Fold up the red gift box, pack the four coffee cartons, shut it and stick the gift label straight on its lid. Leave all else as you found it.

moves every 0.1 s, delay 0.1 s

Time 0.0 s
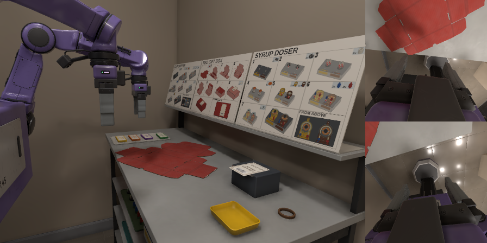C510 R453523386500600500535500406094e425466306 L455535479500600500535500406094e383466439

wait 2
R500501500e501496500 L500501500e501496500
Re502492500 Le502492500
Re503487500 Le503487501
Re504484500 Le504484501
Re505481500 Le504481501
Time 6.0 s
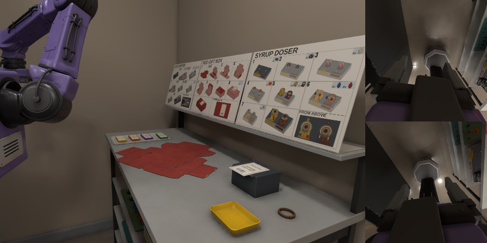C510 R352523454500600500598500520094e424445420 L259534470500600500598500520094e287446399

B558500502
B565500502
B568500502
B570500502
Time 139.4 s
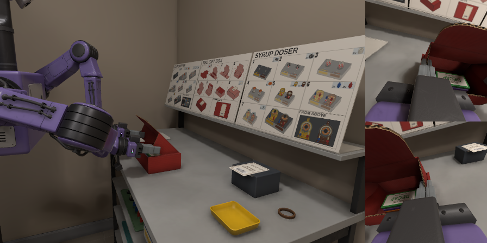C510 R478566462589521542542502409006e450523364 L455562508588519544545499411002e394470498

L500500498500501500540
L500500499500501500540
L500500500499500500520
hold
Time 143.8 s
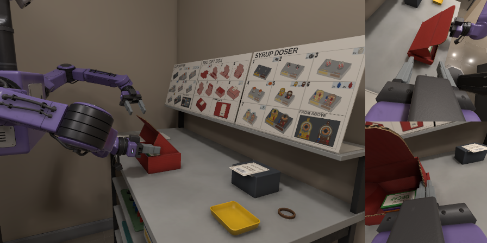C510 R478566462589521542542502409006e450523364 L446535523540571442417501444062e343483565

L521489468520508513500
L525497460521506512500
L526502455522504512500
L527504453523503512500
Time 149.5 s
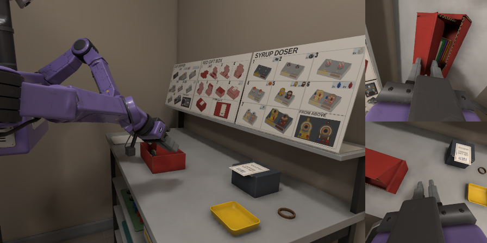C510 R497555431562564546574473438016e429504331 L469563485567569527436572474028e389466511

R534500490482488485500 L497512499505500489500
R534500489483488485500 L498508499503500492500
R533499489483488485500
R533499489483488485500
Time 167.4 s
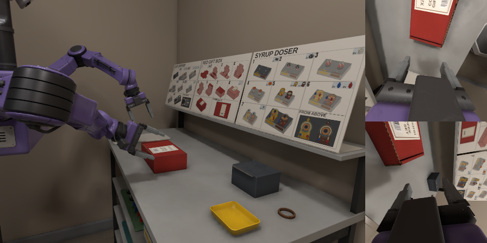C510 R479556442583542536539409517080e441505344 L453546516531594513414534462081e366468546

hold
hold
hold
hold
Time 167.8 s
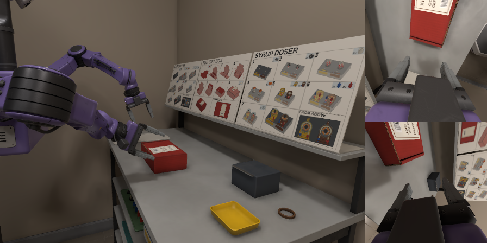C510 R479556442583542536539409517080e441505344 L453546516531594513414534462081e366468546

done
